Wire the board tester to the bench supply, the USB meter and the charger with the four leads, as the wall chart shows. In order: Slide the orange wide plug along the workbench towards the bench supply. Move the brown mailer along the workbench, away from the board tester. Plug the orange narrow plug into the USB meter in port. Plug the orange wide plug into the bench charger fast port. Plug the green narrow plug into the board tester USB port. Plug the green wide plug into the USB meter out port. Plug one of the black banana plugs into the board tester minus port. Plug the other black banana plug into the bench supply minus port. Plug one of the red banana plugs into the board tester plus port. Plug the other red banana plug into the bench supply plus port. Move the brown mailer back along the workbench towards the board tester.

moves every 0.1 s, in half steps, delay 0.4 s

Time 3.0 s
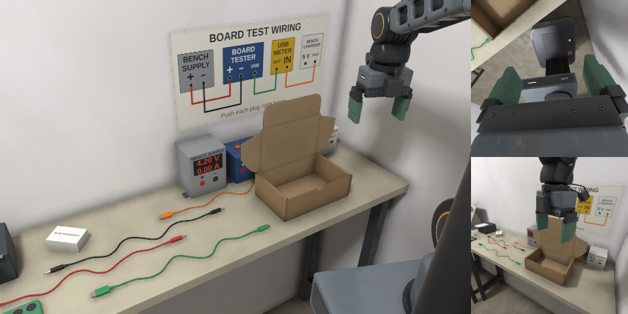C530 R579585437500600500599500517094e589508358

hold
B503500505
B510500519
B518501538
R497502503 B525501553
R497500500 B529502560
B530502561
B527501554
B521501540
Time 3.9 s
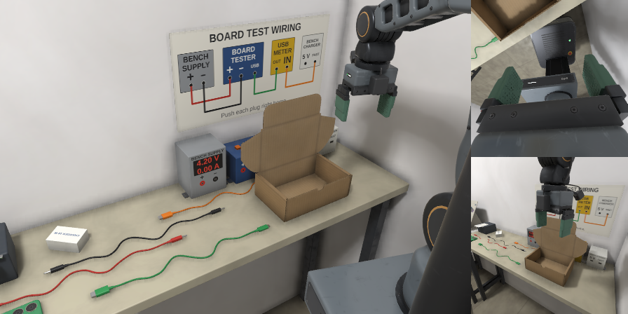C530 R570585441500600500597500524094e586508361

B514500526
hold
R503500501
hold
R500500500
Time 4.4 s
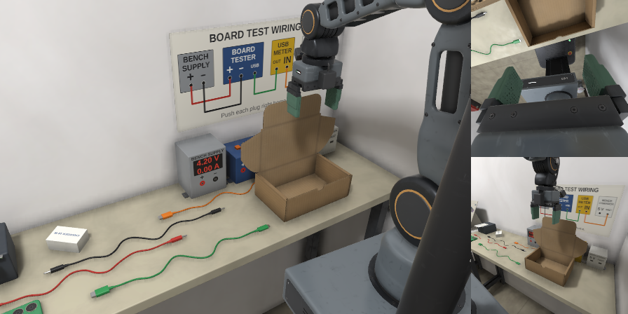C530 R545585448500600500590500543094e576508373

hold
hold
hold
hold
R486508493500490500496
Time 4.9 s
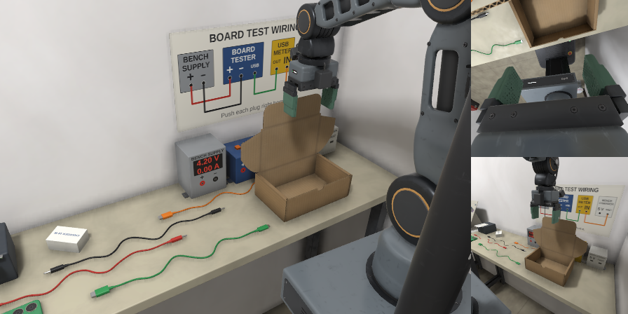C530 R544585449500600500590500543094e575508375

R468520485500480500488
R447532478500468500500
R429542470500458500477
R416550465500450500500
R408554461500444500484
R403558460501440502500
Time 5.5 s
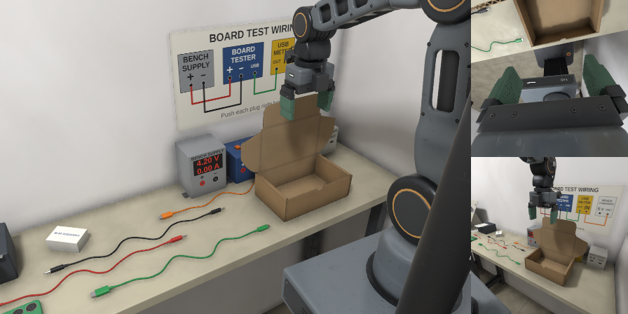C530 R541587447500600500587500550094e575509375

R403558460499440503489
R400560463499440503500
R399560469501442502491
R398562477500442500500
R398562485500444500494
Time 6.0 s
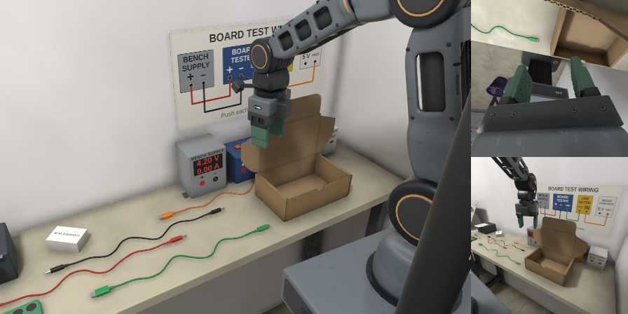C530 R518601437501600500553499585060e565511380

R399564493499446503500
R399564501499448503495
R397566509501450502500
R400566512501452502496
R414568512499458503500
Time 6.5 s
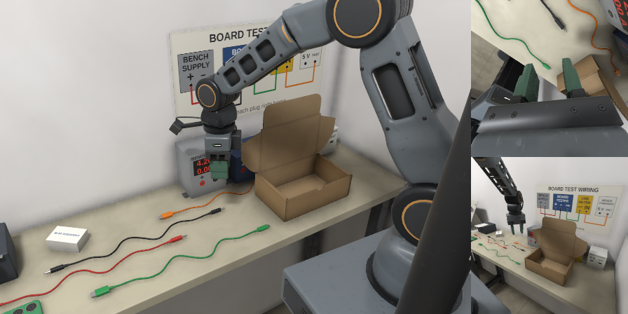C530 R490618430501600500501500600037e546520388

R430570511499466503500
R460564508501480502500
R485552503
R498528501
R501508502
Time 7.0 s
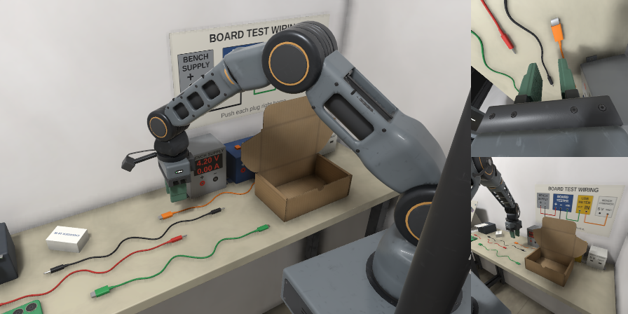C530 R464636432500600500457500590028e525540395

hold
hold
hold
hold
hold
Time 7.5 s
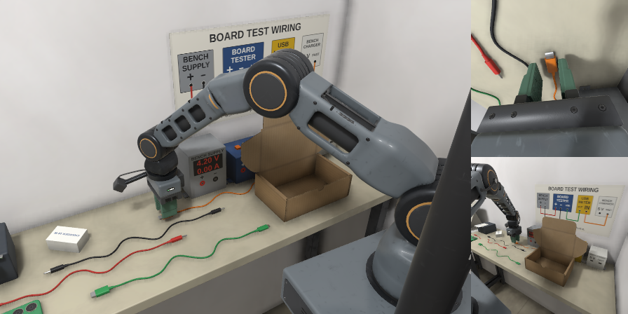C530 R459647432500600500449500586028e520550397

R499500503
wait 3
R504510502
R506522506
R503526505
R501522502
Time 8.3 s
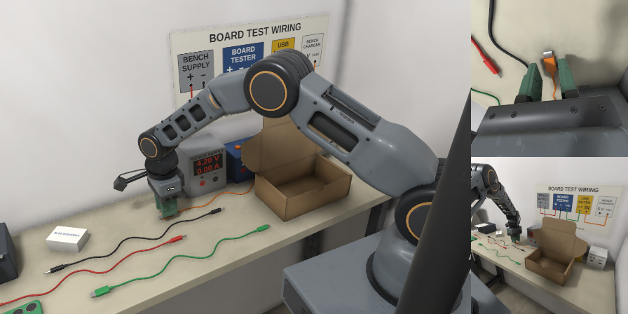C530 R459647433500600500449500586028e520550398

hold
R500502500
hold
hold
R500500500
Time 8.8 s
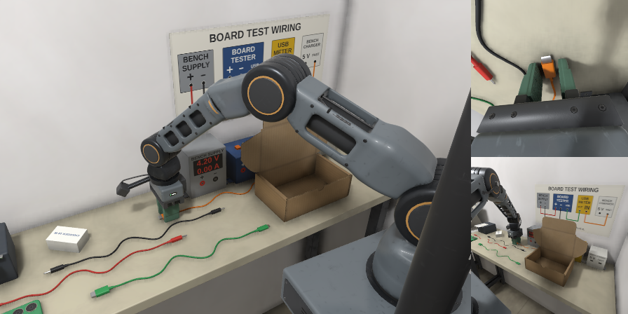C530 R459652434500600500449500586028e519552399

R500500500500502500472
hold
hold
hold
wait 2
R503498501
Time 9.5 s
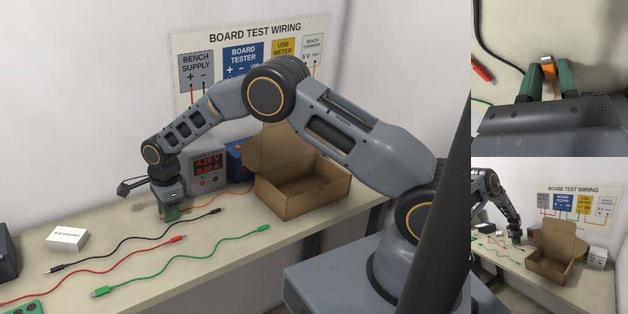C530 R459652434500600500450500586023e519552399

R517494500500506500500
R534490501500512500500
R548492504500518500500
R553496507500522500500
R551500514500522500500
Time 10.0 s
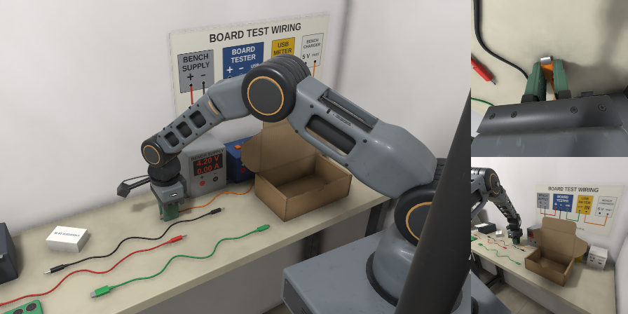C530 R460652434500600500450500587015e519552399

R546502517499518498500
R534506518499510498500
R523508513500504500500
R512504507500502500500
R504500502
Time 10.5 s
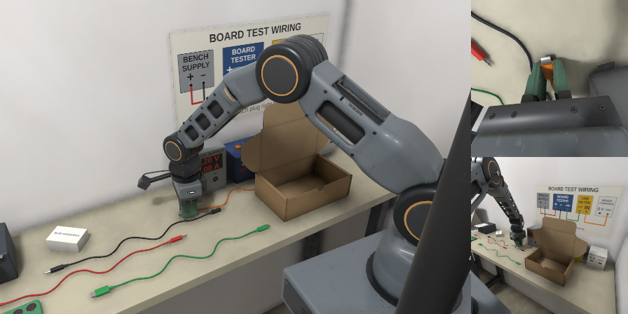C530 R473650436500600500467500594015e525544400

hold
R500500500
hold
R500500500500500500511
hold
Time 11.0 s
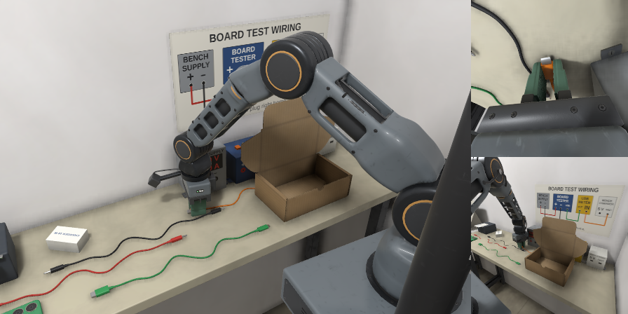C530 R477651438500600500470500595015e527543402

R500500500
hold
R501496497
R503476491
R509454477500498500503
R529438457500496500500
R550434442500496500503
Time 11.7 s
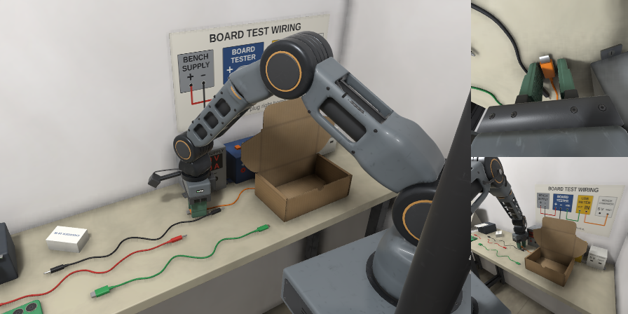C530 R477651438500600500470500595026e527543402

R574440445500492500500
R590450458500488500500
R602462479499488498500
R609472494499488498503
R613480503499486498500
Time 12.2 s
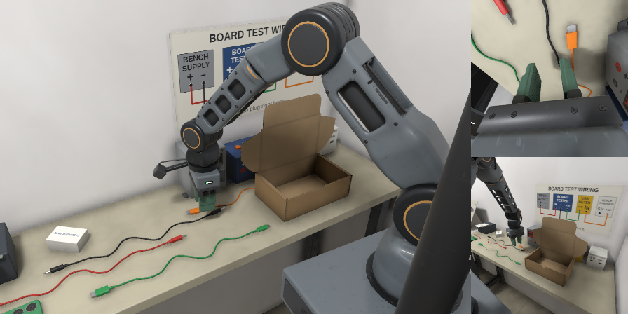C530 R485637428500600500467500594032e534531394

R614484512499488498500
R612490523499490498500
R612496533502492499500
R607502544502494499500
R602504552499496498500
